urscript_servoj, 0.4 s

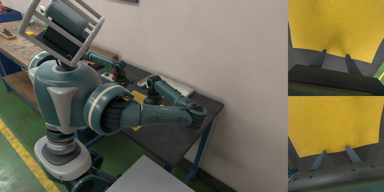R joints 76 42 -85 115 79 -91 163, 394 -146 29, 0 -1 -100, 100 -1 0, 60. L joints 82 36 -93 113 -98 86 -14, 394 109 27, -1 0 -100, -100 1 1, 60. Torso joints 371. Base. Camera -273 -616 710, 64 51 -57, 65 -76 4
servoj([1.3332, 0.7417, -1.4919, 2.0110, 1.3781, -1.5817, 2.8399]) # right
rq_move(115) # right
servoj([1.4349, 0.6299, -1.6153, 1.9673, -1.7118, 1.5047, -0.2404]) # left
rq_move(116) # left
set_torso([0.371])
set_base([0.000, 0.000, 0.0000])

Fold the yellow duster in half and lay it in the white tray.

servoj([1.2920, 0.7407, -1.5135, 1.9954, 1.3320, -1.5461, 2.8386]) # right
servoj([1.3994, 0.6147, -1.6378, 1.9383, -1.7535, 1.4736, -0.2565]) # left
set_base([0.000, 0.000, -0.0005])
